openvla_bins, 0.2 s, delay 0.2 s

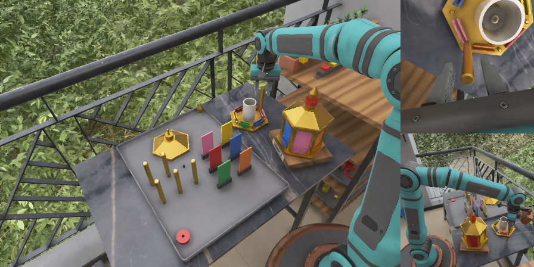R 261 -172 1059, 7 71 70, -99 -3 13, 38. Camera 1479, -8 -70 -71

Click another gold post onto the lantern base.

127 113 113 128 128 128 88
